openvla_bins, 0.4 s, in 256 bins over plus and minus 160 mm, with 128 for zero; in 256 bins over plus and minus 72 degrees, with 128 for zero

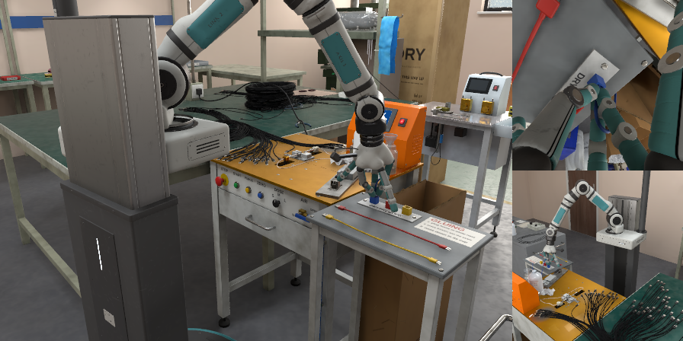R 330 54 1193, 19 86 47, 85 -38 36, 0, tips 0 -9 149, 108 -34 134, 5 0 149, -5 6 151, -106 -34 135. Base. Camera 1277, -1 -94 -33

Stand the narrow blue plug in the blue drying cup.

129 118 125 128 128 128 49 128 106 131 130 127 126 141 146 130 116 146 129 122 126 123 128 128 128
